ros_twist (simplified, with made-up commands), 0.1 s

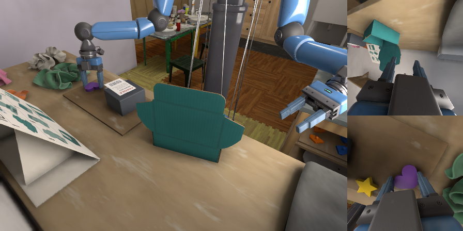R 420 -512 808, 20 5 -98, 21 -98 0, 64. L 572 263 938, 55 -67 -50, 78 63 0, 48. Base. Camera 1056 85 1286, -73 -24 -64, -32 95 1

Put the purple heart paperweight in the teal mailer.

right_twist: {linear: {x: 0.001, y: -0.002, z: 0.204}, angular: {x: 0.00, y: 0.00, z: 0.00}}
right_gripper: {position: 0.059}
left_twist: {linear: {x: 0.000, y: 0.000, z: 0.000}, angular: {x: 0.00, y: 0.00, z: 0.00}}
left_gripper: {position: 0.048}
cmd_vel: {linear: {x: 0.000, y: 0.000}, angular: {z: 0.00}}
